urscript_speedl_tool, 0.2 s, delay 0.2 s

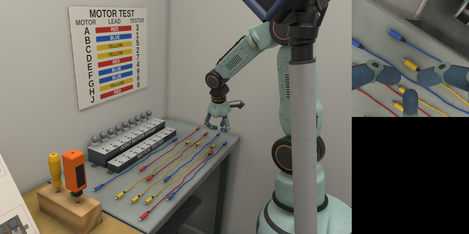R 205 486 1092, 15 96 24, -52 29 -81, 20, tips 0 -20 132, 15 8 131, -15 8 131. Base. Camera 587, 1 37 93, 100 -3 0

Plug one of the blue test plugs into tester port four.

speedl(in_tool([0.008, -0.022, 0.095, 0.10, 0.00, 0.00]), a=5)
rq_move(212)
set_thumb([0.000, 0.000, 0.000])
set_index([0.000, 0.000, 0.000])
set_middle([0.000, 0.000, 0.000])
set_base([0.000, 0.000, 0.00])
